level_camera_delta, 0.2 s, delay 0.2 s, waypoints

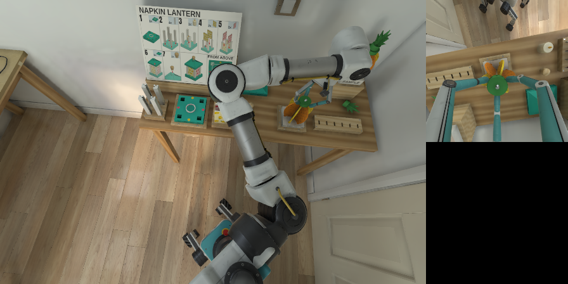R 385 727 461, 0 100 1, -68 -1 73, 47, tips 0 -29 199, 26 16 199, -26 15 199. Base. Camera 893, 0 93 36, 100 0 0

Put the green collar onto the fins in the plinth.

R501488501500499500517t500491500i506504500m493503500 B500500500
